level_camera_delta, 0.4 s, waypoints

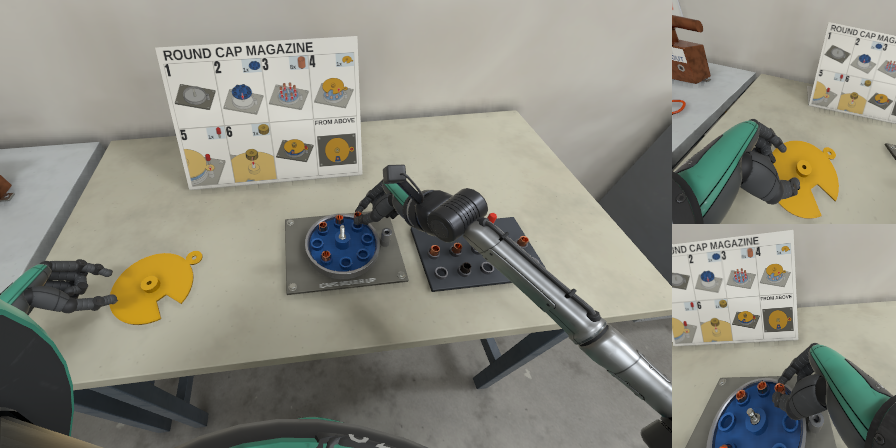R 44 468 408, -65 76 10, 16 1 99, 4, tips 15 33 124, 16 58 125, 7 45 63, -10 43 56, -22 42 51. L -391 469 253, 61 70 37, 52 -1 -85, 27, tips 15 -18 125, 15 -76 126, 6 -43 74, -10 -40 66, -21 -39 60. Base. Head 13 49. Camera 533, -1 77 63, 100 1 0

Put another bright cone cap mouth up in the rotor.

R501513499500500500496t502511496i502488496m500500500r500500500l501499500 L500500500500500500499i500500500m500500500r500500500l500500500 B500500500
